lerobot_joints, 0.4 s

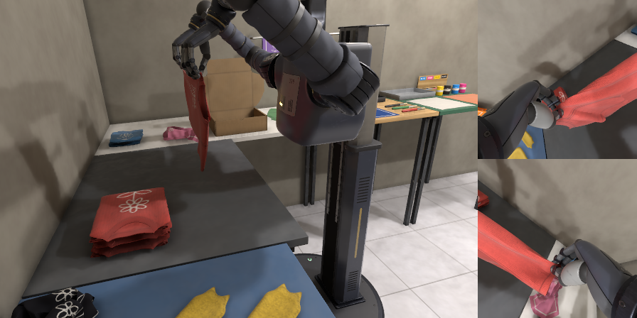R joints 64 96 -22 115 -82 92 -158, 381 -437 360, 0 0 -100, 100 1 0, 0, tips 20 47 121, 23 61 127, 5 51 123, -13 50 122, -28 52 109. L joints 129 9 -82 109 95 -97 101, 376 -62 361, 0 0 -100, -100 -2 0, 0, tips 16 -44 122, 20 -59 125, 3 -57 125, -13 -52 121, -28 -54 109. Torso joints 635. Base. Camera 484 847 457, -21 -90 -38, -97 25 -5
{"right_j1.pos": 64.3, "right_j2.pos": 96.5, "right_j3.pos": -21.9, "right_j4.pos": 115.1, "right_j5.pos": -82.1, "right_j6.pos": 92.3, "right_j7.pos": -158.1, "right_grip.pos": 0, "right_thumb_x.pos": 20.2, "right_thumb_y.pos": 47.4, "right_thumb_z.pos": 121.2, "right_index_x.pos": 22.7, "right_index_y.pos": 60.8, "right_index_z.pos": 126.6, "right_middle_x.pos": 4.5, "right_middle_y.pos": 50.9, "right_middle_z.pos": 123.1, "right_ring_x.pos": -12.7, "right_ring_y.pos": 50.2, "right_ring_z.pos": 121.9, "right_little_x.pos": -28.0, "right_little_y.pos": 52.1, "right_little_z.pos": 109.2, "left_j1.pos": 129.4, "left_j2.pos": 9.2, "left_j3.pos": -82.3, "left_j4.pos": 109.1, "left_j5.pos": 94.9, "left_j6.pos": -97.4, "left_j7.pos": 101.2, "left_grip.pos": 0, "left_thumb_x.pos": 16.2, "left_thumb_y.pos": -43.6, "left_thumb_z.pos": 121.7, "left_index_x.pos": 20.1, "left_index_y.pos": -59.1, "left_index_z.pos": 125.3, "left_middle_x.pos": 3.4, "left_middle_y.pos": -57.0, "left_middle_z.pos": 125.0, "left_ring_x.pos": -12.5, "left_ring_y.pos": -52.1, "left_ring_z.pos": 121.5, "left_little_x.pos": -27.8, "left_little_y.pos": -54.4, "left_little_z.pos": 109.1, "t1.pos": 635.5, "forward.pos": 0.0, "left.pos": 0.0, "turn_left.pos": 0.0}

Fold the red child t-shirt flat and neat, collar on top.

{"right_j1.pos": 64.3, "right_j2.pos": 96.0, "right_j3.pos": -21.3, "right_j4.pos": 114.9, "right_j5.pos": -82.2, "right_j6.pos": 93.1, "right_j7.pos": -158.0, "right_grip.pos": 0, "right_thumb_x.pos": 21.4, "right_thumb_y.pos": 78.0, "right_thumb_z.pos": 101.5, "right_index_x.pos": 19.2, "right_index_y.pos": 33.9, "right_index_z.pos": 114.7, "right_middle_x.pos": 5.1, "right_middle_y.pos": 44.5, "right_middle_z.pos": 119.9, "right_ring_x.pos": -12.7, "right_ring_y.pos": 50.1, "right_ring_z.pos": 121.9, "right_little_x.pos": -27.9, "right_little_y.pos": 52.1, "right_little_z.pos": 109.2, "left_j1.pos": 129.5, "left_j2.pos": 9.1, "left_j3.pos": -82.1, "left_j4.pos": 108.8, "left_j5.pos": 95.1, "left_j6.pos": -97.6, "left_j7.pos": 101.0, "left_grip.pos": 0, "left_thumb_x.pos": 20.8, "left_thumb_y.pos": -75.8, "left_thumb_z.pos": 102.4, "left_index_x.pos": 19.3, "left_index_y.pos": -36.3, "left_index_z.pos": 115.0, "left_middle_x.pos": 5.1, "left_middle_y.pos": -46.0, "left_middle_z.pos": 119.4, "left_ring_x.pos": -12.5, "left_ring_y.pos": -51.8, "left_ring_z.pos": 121.4, "left_little_x.pos": -27.8, "left_little_y.pos": -54.8, "left_little_z.pos": 109.1, "t1.pos": 635.6, "forward.pos": -0.1, "left.pos": 0.0, "turn_left.pos": 0.0}
